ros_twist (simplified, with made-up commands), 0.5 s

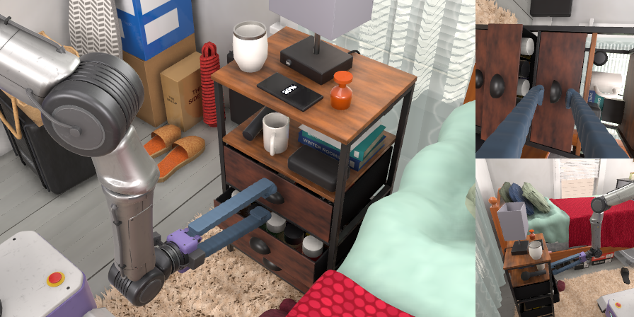R 658 -425 72, 97 0 -26, 26 0 97, 58. Camera -78 -1045 1102, 54 51 -67, 66 -75 -4

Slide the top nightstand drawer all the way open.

twist: {linear: {x: 0.032, y: 0.005, z: -0.006}, angular: {x: 0.00, y: 0.00, z: 0.00}}
gripper: {position: 0.018}
